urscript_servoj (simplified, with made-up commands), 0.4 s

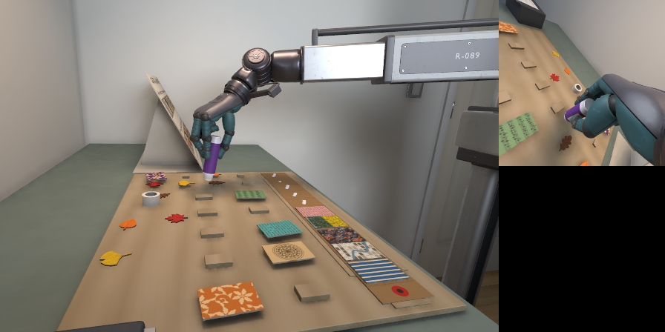R joints 28 85 150 35 -57 -55, 724 -241 961, 9 4 -99, 96 27 10, 19, tips 16 27 122, 24 61 123, 6 61 122, -8 29 64, -17 31 56. Torso joints 706. Base. Camera 880 365 1100, -37 -89 -26, -93 36 5
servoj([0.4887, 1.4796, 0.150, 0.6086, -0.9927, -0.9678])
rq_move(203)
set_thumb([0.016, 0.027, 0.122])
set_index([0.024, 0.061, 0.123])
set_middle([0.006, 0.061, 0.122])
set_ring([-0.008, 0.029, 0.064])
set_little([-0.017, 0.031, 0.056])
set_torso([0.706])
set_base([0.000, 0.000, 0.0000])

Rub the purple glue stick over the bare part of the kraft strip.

servoj([0.3581, 1.4728, 0.179, 0.3873, -0.7431, -0.5451])
rq_move(244)
set_thumb([0.017, 0.046, 0.115])
set_index([0.022, 0.052, 0.120])
set_middle([0.006, 0.052, 0.118])
set_ring([-0.008, 0.029, 0.063])
set_little([-0.017, 0.031, 0.058])
